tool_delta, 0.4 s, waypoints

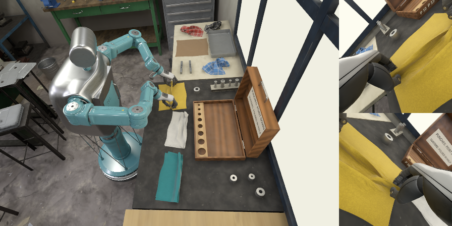R -119 992 877, 2 100 0, 100 -2 -4, 4, tips 18 47 117, 21 62 122, 4 69 123. L -113 993 1082, 3 100 0, -100 3 4, 3, tips 17 -46 117, 21 -61 122, 4 -68 123. Base. Camera 1005, -9 77 63, 99 12 0

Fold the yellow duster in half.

R501499502501499500542t497467507i500518503m500512502 L500501502499500500542t498533507i500481502m500488502 B500499500
